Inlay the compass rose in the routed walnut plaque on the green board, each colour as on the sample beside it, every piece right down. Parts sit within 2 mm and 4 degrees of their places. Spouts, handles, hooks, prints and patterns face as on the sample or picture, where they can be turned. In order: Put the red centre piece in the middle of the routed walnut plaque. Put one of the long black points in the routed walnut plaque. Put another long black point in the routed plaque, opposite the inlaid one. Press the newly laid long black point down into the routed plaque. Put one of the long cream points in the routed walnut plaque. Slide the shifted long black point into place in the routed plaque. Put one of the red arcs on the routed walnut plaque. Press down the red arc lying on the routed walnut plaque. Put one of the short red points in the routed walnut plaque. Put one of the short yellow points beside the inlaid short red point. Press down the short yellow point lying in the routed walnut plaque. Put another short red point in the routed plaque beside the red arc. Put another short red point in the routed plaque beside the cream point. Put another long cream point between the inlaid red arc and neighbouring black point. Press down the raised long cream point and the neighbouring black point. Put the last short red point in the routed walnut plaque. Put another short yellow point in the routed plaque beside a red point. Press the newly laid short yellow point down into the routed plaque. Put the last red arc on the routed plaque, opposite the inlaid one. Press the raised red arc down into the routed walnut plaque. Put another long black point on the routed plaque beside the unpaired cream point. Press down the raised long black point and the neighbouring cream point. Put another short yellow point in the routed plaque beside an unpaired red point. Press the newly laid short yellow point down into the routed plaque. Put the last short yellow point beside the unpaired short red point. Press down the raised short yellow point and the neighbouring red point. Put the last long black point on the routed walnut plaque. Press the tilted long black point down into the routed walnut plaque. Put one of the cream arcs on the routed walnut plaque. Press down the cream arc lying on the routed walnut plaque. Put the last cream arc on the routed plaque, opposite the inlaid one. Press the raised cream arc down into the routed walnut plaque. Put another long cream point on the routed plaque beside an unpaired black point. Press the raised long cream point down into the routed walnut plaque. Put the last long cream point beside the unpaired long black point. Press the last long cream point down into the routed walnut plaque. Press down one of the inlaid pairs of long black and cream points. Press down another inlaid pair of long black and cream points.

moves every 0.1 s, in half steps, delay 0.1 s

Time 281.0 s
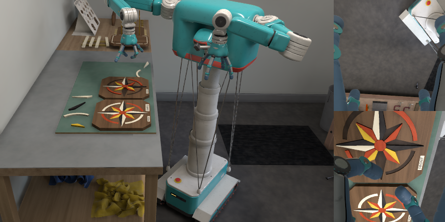C530 R457654646500600500577500436026t500480611i596500608m500519611r410500614e430593713 L553631559500600500418500558126t500573623i573500623m500427623r427500623e623596544

R502540501e497556501 L502542501e499548497
R502532501e499550502 L502532501e498540499
R502534501e499550502 L502532501e498538499
R501540503e497558501 L502540501e499546497
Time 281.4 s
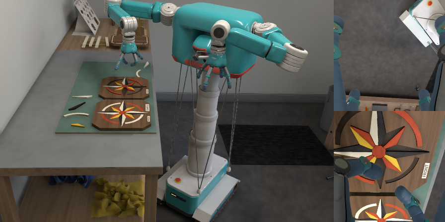C530 R457664646500600500577500436026t500480611i596500608m500519611r410500614e429606713 L553641559499600500418500558126t500573623i573500623m500427623r427500623e622607544

R501536503e497558501 L502536501e496544498
R500524500e497550501 L501524503e496538498
Re500532500 L501508503e494522499
hold
